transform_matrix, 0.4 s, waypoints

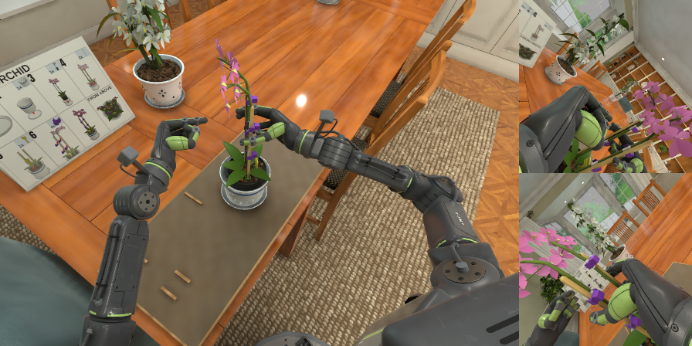R 579 -182 1068, 51 85 -11, 86 -52 0, 79, tips 15 0 124, 24 94 125, 6 94 125, -10 40 66, -21 39 59. L 614 -93 1105, -10 -99 8, -99 10 1, 0, tips 21 -44 80, 18 -47 124, 6 -44 74, -10 -40 66, -22 -38 60. Base. Camera 175 144 1573, 43 -42 -80, -63 -77 7
right matrix: 0.051 0.856 0.515 0.579 0.093 -0.517 0.851 -0.182 0.994 0.005 -0.106 1.068; gripper: 0.079; thumb: 0.015 0.000 0.124; index: 0.024 0.094 0.125; middle: 0.006 0.094 0.125; ring: -0.010 0.040 0.066; little: -0.021 0.039 0.059
left matrix: 0.020 -0.995 -0.098 0.614 0.077 0.100 -0.992 -0.093 0.997 0.012 0.078 1.105; gripper: 0.000; thumb: 0.021 -0.044 0.080; index: 0.018 -0.047 0.124; middle: 0.006 -0.044 0.074; ring: -0.010 -0.040 0.066; little: -0.022 -0.038 0.060
base: 0.000 0.000 0.000

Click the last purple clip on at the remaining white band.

right matrix: 0.051 0.856 0.514 0.579 0.090 -0.517 0.851 -0.181 0.995 0.003 -0.104 1.068; gripper: 0.065; thumb: 0.015 0.007 0.124; index: 0.024 0.086 0.125; middle: 0.006 0.086 0.125
left matrix: 0.021 -0.995 -0.098 0.614 0.077 0.100 -0.992 -0.093 0.997 0.013 0.078 1.105; thumb: 0.021 -0.045 0.080; index: 0.017 -0.047 0.125; little: -0.022 -0.038 0.061
